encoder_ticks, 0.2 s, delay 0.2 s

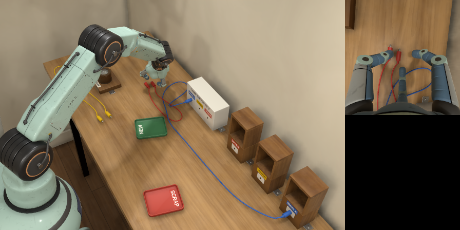R joints -22 48 77 40 37 14, 573 359 54, 11 51 -85, 93 -35 -8, 47, tips 0 -31 146, 28 16 146, -27 16 147. Torso joints 290. Base. Camera -18 -844 1155, 35 62 -71, 87 -49 -1
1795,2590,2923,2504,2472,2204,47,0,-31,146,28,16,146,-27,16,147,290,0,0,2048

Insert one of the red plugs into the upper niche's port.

1802,2629,2890,2508,2486,2160,33,0,-25,146,21,13,146,-19,12,147,290,0,0,2048
